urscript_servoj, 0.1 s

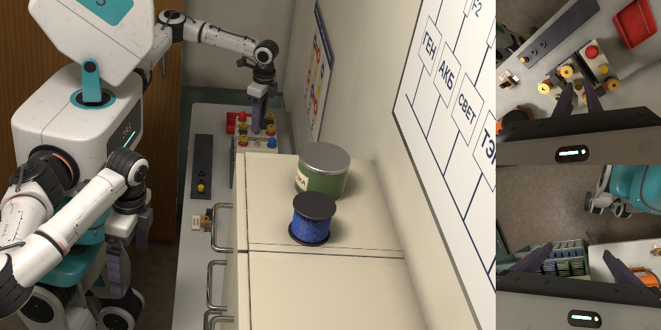R joints 112 74 -80 139 -61 105 -110, 261 -270 288, 0 0 -100, 0 100 0, 128. L joints -5 97 2 97 97 -86 -6, 373 532 178, 0 0 -100, 22 97 0, 27. Torso joints 393. Base. Camera 626 -1148 1253, -13 80 -59, 97 22 9
servoj([1.9604, 1.2912, -1.3974, 2.4329, -1.0719, 1.8305, -1.9219]) # right
rq_move(0) # right
servoj([-0.0882, 1.6926, 0.0385, 1.6893, 1.6872, -1.5087, -0.1020]) # left
rq_move(200) # left
set_torso([0.393])
set_base([0.000, 0.000, 0.0000])

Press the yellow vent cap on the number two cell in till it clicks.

servoj([-0.0694, 1.7060, 0.0465, 1.6854, 1.7032, -1.5331, -0.1036]) # left
set_base([0.000, 0.000, -0.0002])
